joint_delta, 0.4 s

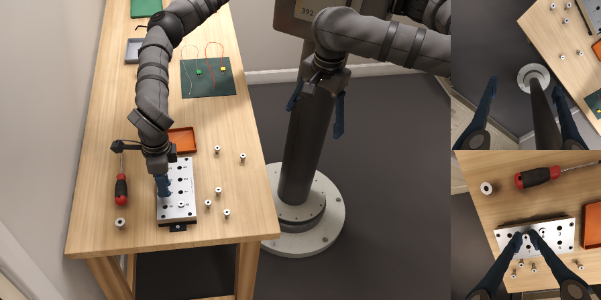R joints 73 21 -72 59 106 -111 125, 668 -180 66, 0 0 -100, -80 -59 0, 17. L joints 101 36 -91 122 -115 109 -142, 403 104 232, 0 0 -100, -22 -98 0, 124. Camera 1118 258 916, -57 -32 -75, -50 87 0

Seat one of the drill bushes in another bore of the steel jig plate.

R490497500493488512490494
